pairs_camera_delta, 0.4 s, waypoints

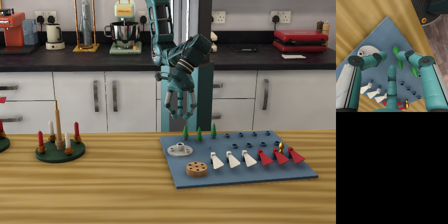R 43 8 1385, -1 94 35, 88 -16 45, 24, tips 0 -20 152, 18 10 153, -18 10 152. Base. Camera 600, 1 -94 -35

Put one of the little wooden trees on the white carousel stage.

position x=+20 y=+17 z=+11 rotation rx=+0.1 ry=-2.4 rz=-0.7 grip=+1 index index_x=+0 index_y=+0 index_z=+0 middle middle_x=+0 middle_y=+1 middle_z=+0 | base forward=+0 left=+0 turn_left=+0.0
